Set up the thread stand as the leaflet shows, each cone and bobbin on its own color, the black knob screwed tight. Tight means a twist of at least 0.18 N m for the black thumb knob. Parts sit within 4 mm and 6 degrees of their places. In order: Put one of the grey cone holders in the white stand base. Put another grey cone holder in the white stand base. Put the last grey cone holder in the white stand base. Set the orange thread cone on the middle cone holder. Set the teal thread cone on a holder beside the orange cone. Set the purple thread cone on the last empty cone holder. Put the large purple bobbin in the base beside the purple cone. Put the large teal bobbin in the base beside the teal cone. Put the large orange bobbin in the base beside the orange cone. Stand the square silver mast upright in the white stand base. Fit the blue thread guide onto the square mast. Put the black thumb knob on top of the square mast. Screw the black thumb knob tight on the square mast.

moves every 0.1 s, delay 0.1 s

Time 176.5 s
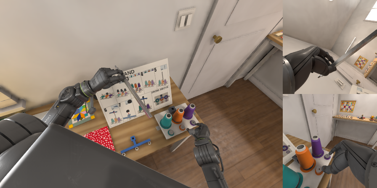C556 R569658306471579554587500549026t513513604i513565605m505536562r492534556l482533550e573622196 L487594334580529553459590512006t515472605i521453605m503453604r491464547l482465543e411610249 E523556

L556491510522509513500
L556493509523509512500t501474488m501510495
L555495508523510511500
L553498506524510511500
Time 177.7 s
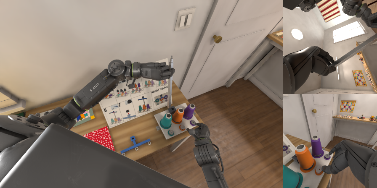C556 R568658306471579553587500549026t513513604i513565605m505536562r492534556l482533550e573622196 L533593340586519547449539577006t514471604i521453605m505452605r491464547l482465543e430611292 E523556

L534512497524510507500
L531513498523510507500
L526512498521509506500
L519509498516506505500
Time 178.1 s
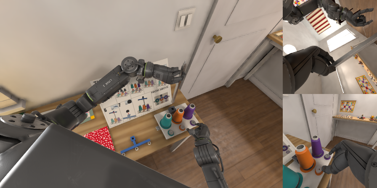C556 R568658306471579553587500549026t513513604i513565605m505536562r492534556l482533550e572621196 L545597339590514541457511590006t514471604i521453605m505452605r491464547l482465543e440609300 E523556

L511506498510504503500t500474488
hold
L502501498502501501500
hold
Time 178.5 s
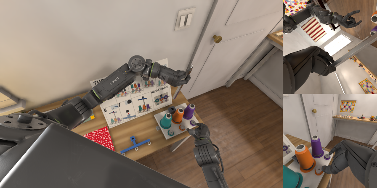C556 R568658306471579554587500549026t513513604i513565605m505536562r492534556l482533550e572621196 L549599339591512539461499592006t513471604i521453605m505452605r491464547l482465543e443609302 E523556

hold
hold
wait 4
L499499499
hold
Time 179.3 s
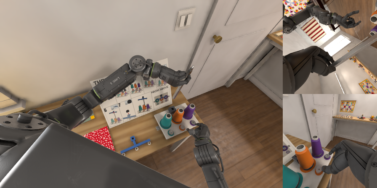C556 R568658306471579553587500549026t513513604i513565605m505536562r492534556l482533550e572621196 L549600339591513539461499592006t513471604i521453605m505452605r491464547l482465543e443609302 E523556

hold
L497512492502498495500t499477490i497511496m500510495
L494526485504496490500t499479491i497510496m500509495
L492541477508495487500t498481492i497509497m500508496
L490548473511496486500t499482493m499508497
L488552471515497488500t500483493i498508497
